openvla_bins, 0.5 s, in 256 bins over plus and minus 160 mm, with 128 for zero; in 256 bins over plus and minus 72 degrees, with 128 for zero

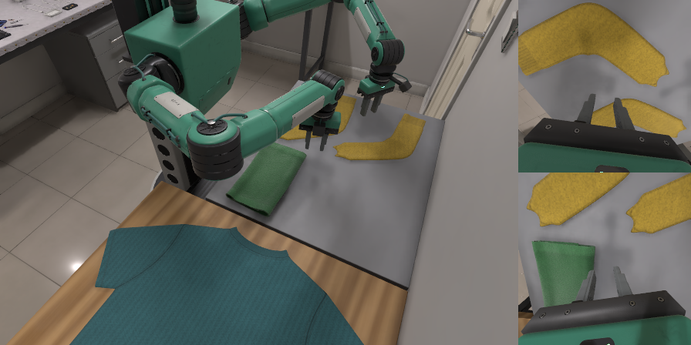R 171 -84 977, -1 66 75, 98 15 -11, 34. L 375 -213 1085, 0 66 75, -90 32 -29, 34. Base. Camera 1531, 0 -66 -75

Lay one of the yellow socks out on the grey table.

194 107 155 128 121 120 78 220 114 141 128 108 104 76 128 128 128
